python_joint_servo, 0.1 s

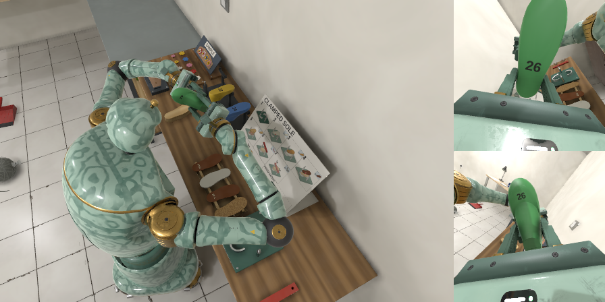R joints 105 44 -66 129 -70 22 118, 399 38 378, -1 100 0, 68 1 73, 46. L joints 98 64 -63 129 -32 32 72, 422 65 355, 3 -100 2, -67 -3 -74, 47. Torso joints 192. Base. Camera 89 -565 1059, 33 46 -82, 81 -59 0
right.servo_j([1.838, 0.767, -1.150, 2.245, -1.214, 0.384, 2.052])
right.gripper.move(0.046)
left.servo_j([1.706, 1.112, -1.101, 2.247, -0.564, 0.559, 1.259])
left.gripper.move(0.047)
torso.move(0.192)
base.move(0.000, 0.000, 0.000)

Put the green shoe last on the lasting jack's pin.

right.servo_j([1.837, 0.766, -1.148, 2.242, -1.212, 0.387, 2.049])
right.gripper.move(0.069)
left.servo_j([1.705, 1.112, -1.101, 2.248, -0.562, 0.559, 1.259])
left.gripper.move(0.037)
